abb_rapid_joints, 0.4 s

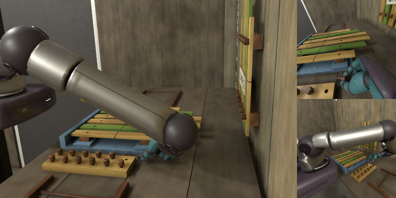R joints 37 83 45 53 -3 89 -67, 531 -34 20, -67 23 -71, 32 95 0, 3, tips 15 33 124, 16 58 125, 6 44 69, -10 40 61, -21 39 55. Torso joints 650. Base. Camera 719 -694 362, -25 93 -26, 97 24 -5
MoveAbsJ [37.2,83.0,45.2,53.3,-3.3,89.1,-66.8], vmax, fine, tool0;
g_MoveTo 3.0;
Set_thumb [14.7,33.0,124.0];
Set_index [15.8,58.2,125.4];
Set_middle [6.5,43.9,69.1];
Set_ring [-9.7,40.0,61.0];
Set_little [-20.6,39.3,54.9];
Set_torso [649.5];
Set_base [0.0,0.0,0.0];

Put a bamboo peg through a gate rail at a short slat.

MoveAbsJ [37.9,80.3,45.8,55.0,-2.5,89.9,-65.6], vmax, fine, tool0;
g_MoveTo 0.0;
Set_thumb [16.8,46.0,120.0];
Set_index [17.8,44.9,120.7];
Set_middle [6.5,44.0,64.4];
Set_ring [-9.7,40.0,58.0];
Set_little [-21.0,40.3,51.8];
